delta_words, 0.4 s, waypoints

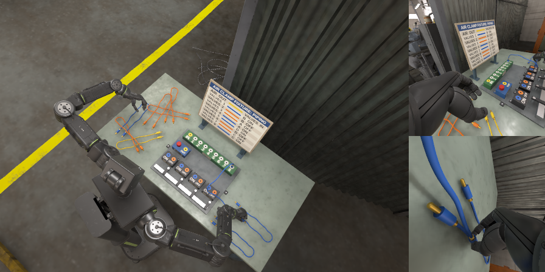R 396 1646 209, 36 81 -47, 79 0 61, 1, tips 5 28 104, 15 46 106, 6 37 56, -8 34 51, -18 33 45. L -243 1370 790, 22 82 -53, -92 0 -38, 24, tips 13 -21 104, 18 -58 105, 3 -58 105, -10 -58 102, -23 -60 92. Base. Camera 1652, 9 90 42, 100 -10 0

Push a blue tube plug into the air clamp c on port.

R down 2 open 1t500499500i499501500m500500500r500500501l500500501 L right 0 close 1t500500500i500500500m500500500r500499500l500500500
